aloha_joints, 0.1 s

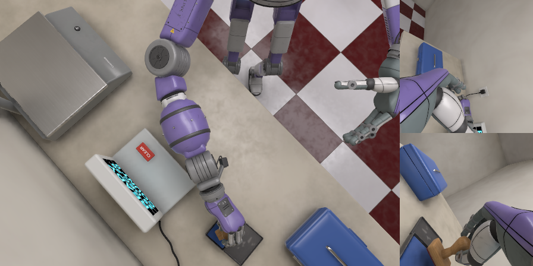R joints 82 30 -61 61 66 -19 -32, 753 -148 105, 65 0 -76, 55 69 47, 26, tips 15 22 125, 21 63 126, 4 63 126, -12 56 122. L joints 74 25 -15 136 48 -96 132, 467 47 409, 37 -92 -10, -84 -38 40, 96, tips 15 12 123, 21 -106 124, 4 -106 125, -13 -107 122. Torso joints 481. Camera 601 -242 1020, -14 0 -99, -4 100 1
[1.298, 0.442, -0.269, 2.373, 0.831, -1.673, 2.307, 1.00, 0.015, 0.012, 0.123, 0.021, -0.106, 0.124, 0.004, -0.106, 0.125, -0.013, -0.107, 0.122, 1.432, 0.528, -1.068, 1.065, 1.155, -0.330, -0.555, 0.27, 0.015, 0.022, 0.125, 0.021, 0.063, 0.126, 0.004, 0.063, 0.126, -0.012, 0.056, 0.122, 0.481]

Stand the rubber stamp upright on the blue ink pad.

[1.297, 0.442, -0.269, 2.373, 0.831, -1.672, 2.306, 1.00, 0.015, 0.012, 0.123, 0.021, -0.106, 0.124, 0.004, -0.106, 0.125, -0.013, -0.107, 0.122, 1.430, 0.527, -1.066, 1.067, 1.145, -0.330, -0.548, 0.11, 0.015, 0.029, 0.124, 0.021, 0.061, 0.125, 0.004, 0.059, 0.124, -0.012, 0.056, 0.122, 0.481]
